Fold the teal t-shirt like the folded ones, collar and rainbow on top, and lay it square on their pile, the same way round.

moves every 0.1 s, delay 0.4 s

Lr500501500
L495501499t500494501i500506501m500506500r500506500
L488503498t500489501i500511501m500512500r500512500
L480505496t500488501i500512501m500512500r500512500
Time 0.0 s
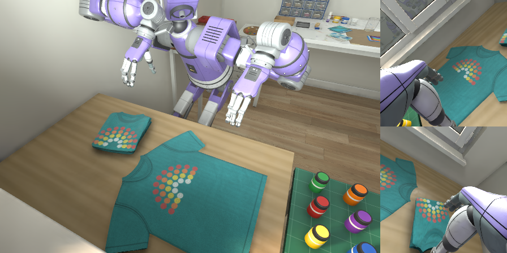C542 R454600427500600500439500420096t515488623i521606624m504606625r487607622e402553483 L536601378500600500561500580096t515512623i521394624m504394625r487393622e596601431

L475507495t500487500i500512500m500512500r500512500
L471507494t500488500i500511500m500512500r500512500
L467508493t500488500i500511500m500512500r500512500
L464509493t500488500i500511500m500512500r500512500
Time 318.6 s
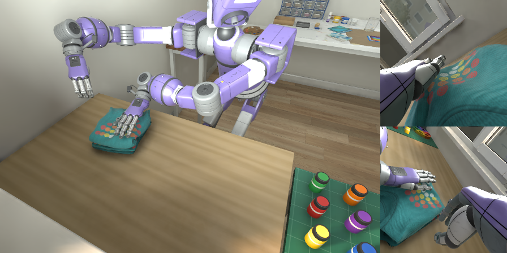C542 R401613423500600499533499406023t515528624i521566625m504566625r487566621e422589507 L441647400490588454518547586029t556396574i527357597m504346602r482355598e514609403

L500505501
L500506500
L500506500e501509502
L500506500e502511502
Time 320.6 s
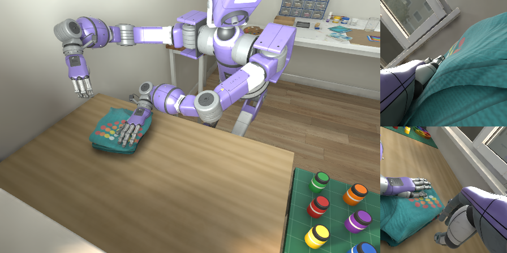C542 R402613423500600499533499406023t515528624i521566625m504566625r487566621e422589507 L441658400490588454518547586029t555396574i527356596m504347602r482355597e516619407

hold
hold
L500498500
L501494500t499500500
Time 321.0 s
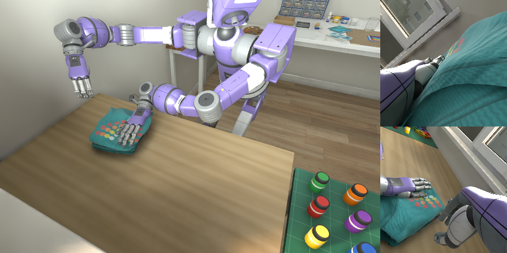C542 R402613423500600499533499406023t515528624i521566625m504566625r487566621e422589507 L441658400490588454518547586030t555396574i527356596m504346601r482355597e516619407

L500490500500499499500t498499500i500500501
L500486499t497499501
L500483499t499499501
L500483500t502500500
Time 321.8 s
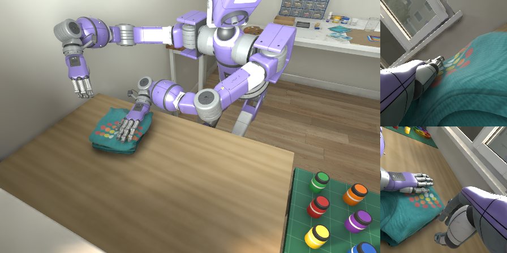C542 R401613423500600499533499406023t515528624i521566625m504566625r487566621e422589507 L441650400491588454518547587028t553395575i527356597m504347602r482356597e515616405

L504484500t501500500e498469489
L506484501501502499500t499500500e500472490
L508485502501503499500e501473490
L509485502501503499500t498499500e504476489
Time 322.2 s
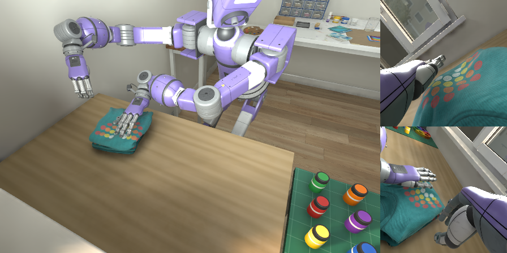C542 R401614423500600499533499406023t515528624i521566625m504566625r487566621e422590507 L442643400490589455518546587029t556396574i527356597m504347602r482356597e514609402

L511486503501504499500e506480489
L512486504501504499500t496498500e507480489
L514487504502504499500t501500500e509481488
L515487504502505499500e510483487
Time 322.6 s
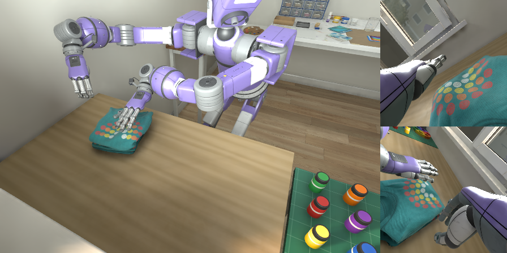C542 R401614423500600499533499406023t515528624i521566625m504566625r487566621e422590507 L445636401489589456522545586029t556396574i527356597m504347602r482356597e515597398

L516489504502506499500e511486487
L517490505502506499500e512489487
L516490505502506499500t499500500e511485490
L516492505502506499500t499500500e512481490
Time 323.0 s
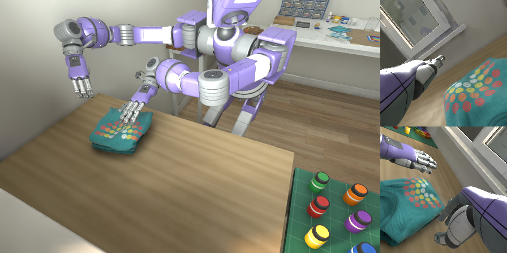C542 R401613423500600499533499406023t515528624i521566625m504566625r487566621e422589507 L450631402487590458528543586029t555396574i527356597m504347602r482356597e517591394

L516494505502506499500e512480491
L516496504502506499500e512480492
L515497504502505499500e511479494
L514497504502505499500e511478496
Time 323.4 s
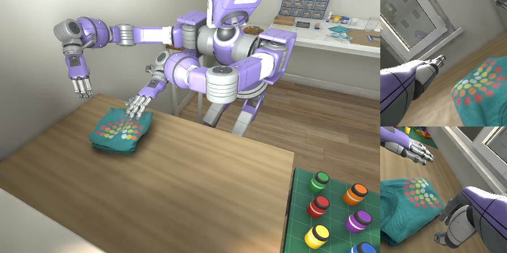C542 R401613423500600499533499406023t515528624i521566625m504566625r487566621e422590507 L457627405485591462536541584029t555396574i527356597m504347602r482356597e523585389

L512497504501504499500e509481497
L510498503501503500500e507488498
L506500502501502500500
L502500500
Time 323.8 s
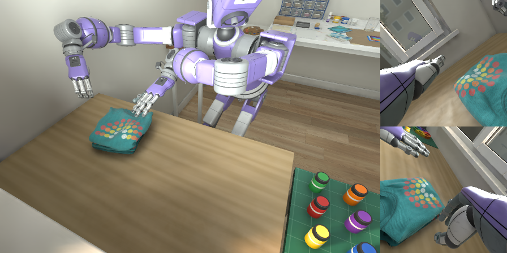C542 R401613423500600499533499406023t515528624i521566625m504566625r487566621e422590507 L464625407482592466544538581029t555396574i527356597m504347602r482356597e528576385

hold
hold
R501498501t500497500i500503500m500503500r500503500 L502498499500501499500
R501497502t500492500i500508500m500509500r500508500 L504497498
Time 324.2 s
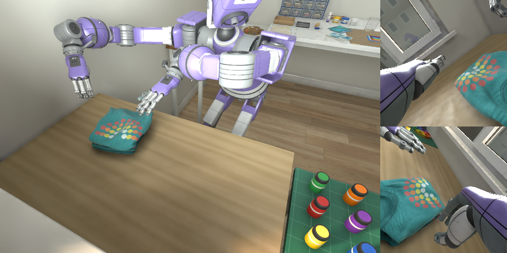C542 R401613423500600499533499406023t515528624i521566625m504566625r487566621e422590507 L467625408481593468547537580029t555396574i527356597m504347602r482356597e531570384

R502495502t500486500i500513500m500514500r500512500 L505496498501502500500
R502494502499500500500t500483500i500516500m500516500r500516500 L506495497501503500500
R502493502t500482500i500518500m500517500r500518500 L508494496501503499500
R502493503499500499500t500482500i500518500m500517500r500517500 L508494497501503499500
R503492503t500483500i500518500m500518500r500517500e501495505 L509493496501504499500
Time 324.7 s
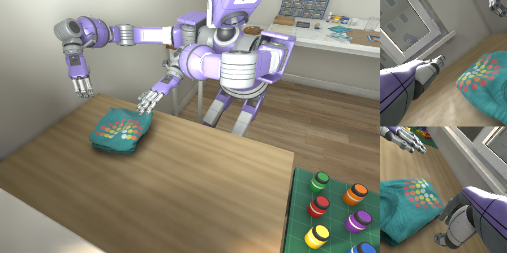C542 R402613424500600499533499406033t515523624i521571625m504571626r487571621e422589507 L468624407481593468549537579029t555396574i527356597m504347602r482356597e533570383

R503491503499500499500t500484499m500516500r501513500 L510492495501504499500
R503490503498500500500i500507499 L510492495501504499500
R502491504i500504499r500506500 L510492496501505499500
R503490504499501499500 L511491495501505499500
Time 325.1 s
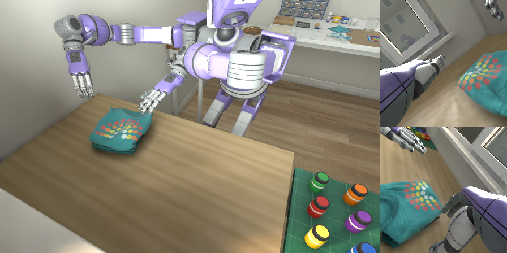C542 R403610425501600498533498406077t515501625i521594626m504593626r487593622e422588509 L472621406481594471553535577029t555396574i527356597m504347602r482356597e539568380

R504490503499500499500 L511491495501504499500
R503490503498500499500r500501500 L511491495501504499500
R503489504 L511491495501505499500e523493494
R503489505498500500500 L512491494501505499500
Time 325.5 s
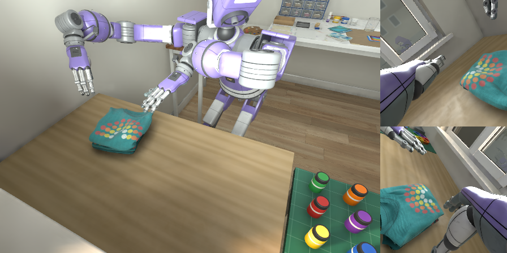C542 R404606426501600496533496406096t515489623i521604625m504606626r488604622e422587510 L476618404480594473558533574029t555396574i527356597m504347602r482356597e545566377

R503490504 L512491494501505499500
R503490504499500499500 L511491495501505499500
R503490503499500499500 L511492495501505499500
R503490504498500499500 L511492495501504499500
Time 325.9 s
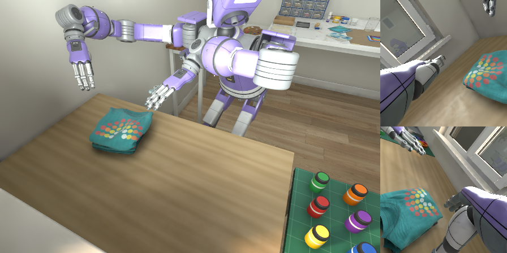C542 R405601428502600494532493406096t515488623i521606624m504606626r487607622e423586512 L480614402480595476564531570029t555396574i527356597m504347602r482356597e554564374

R503490504 L511491495501504499500
R503491503499500500500 L510492496501504499500
R503491503499500500500 L509493496501504499500
R503492503499500499500 L509493496501504499500
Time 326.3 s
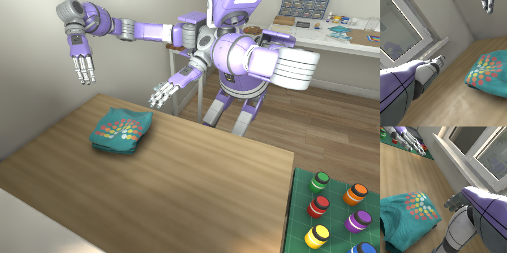C542 R407597429503600492533491406096t515488623i521606624m504606626r487607622e423585513 L485610400479596479569530566029t555396574i527356597m504347602r482356597e565563372

R502492503499500499500 L508493496501504500500
R502493503 L507494496501503500500
R502494502499500500500 L507495496501502499500
R501495502 L506496497501502499500
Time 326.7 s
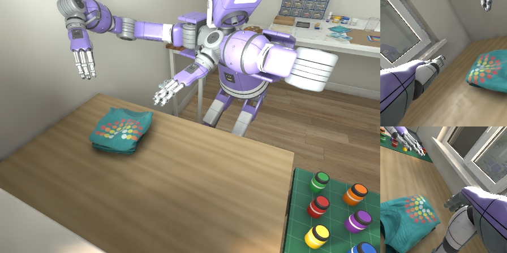C542 R408593431503599490533489406096t515488623i521606624m504606626r487607622e423585514 L490607398479596482574528562029t555396574i527356597m504347602r482356597e574563371

R501496502 L504496498500502499500e510497501
hold
R500499500 L501499500
hold
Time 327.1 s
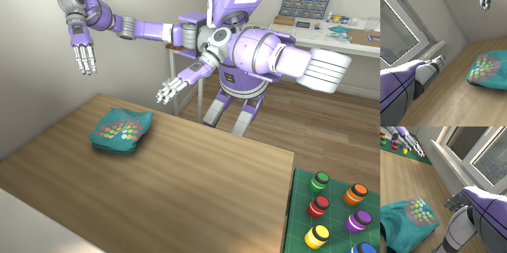C542 R409590432504599488532487406096t515488623i521606624m504606626r487607622e423584515 L493604397479597484577526558029t555396574i527356597m504347602r482356597e581564371

hold
hold
hold
hold
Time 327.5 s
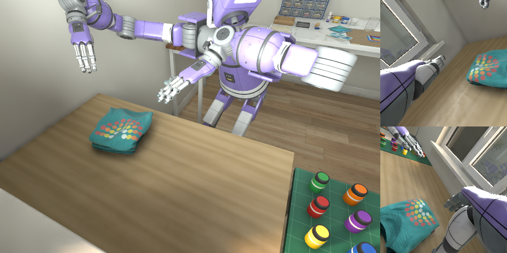C542 R409588432504599488532487406096t515488623i521606624m504606626r487607622e423584515 L495603396480597484578525557029t555396574i527356597m504347602r482356597e584563371

hold
hold
hold
hold
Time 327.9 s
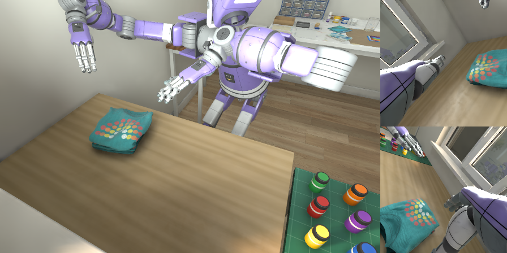C542 R409588432504599488532487406096t515488623i521606624m504606626r487607622e423584515 L495603396480597484578525557029t555396574i527356597m504347602r482356597e584563371

hold
hold
hold
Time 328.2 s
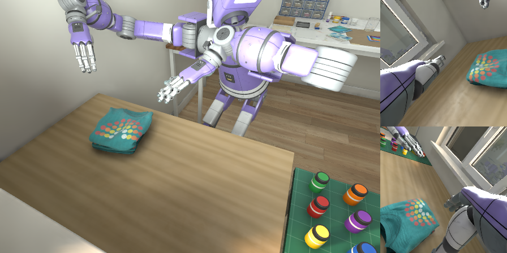C542 R409588432504599488532487406096t515488623i521606624m504606626r487607622e423584515 L495603396480597484578525557029t555396574i527356597m504347602r482356597e584563371

hold
hold
hold
hold
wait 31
done
